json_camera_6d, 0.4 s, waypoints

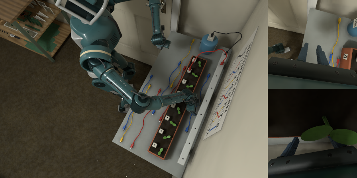R 401 120 1195, 49 41 77, 22 -91 34, 87. L 214 -312 1277, 35 -9 93, 87 39 -29, 26. Base. Camera 2026, -13 -38 -92
{"right": {"position": [0.401, 0.120, 1.195], "rotation": [-0.845, -0.002, 0.535, 0.220, -0.913, 0.345], "gripper": 0.087}, "left": {"position": [0.214, -0.312, 1.277], "rotation": [0.338, -0.915, -0.221, 0.873, 0.392, -0.289], "gripper": 0.026}, "base": [0.000, 0.000, 0.000]}

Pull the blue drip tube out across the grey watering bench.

{"right": {"position": [0.402, 0.128, 1.214], "rotation": [-0.869, -0.024, 0.494, 0.220, -0.913, 0.343], "gripper": 0.087}, "left": {"position": [0.213, -0.312, 1.278], "rotation": [0.338, -0.915, -0.220, 0.873, 0.392, -0.289], "gripper": 0.026}, "base": [0.000, 0.000, 0.000]}
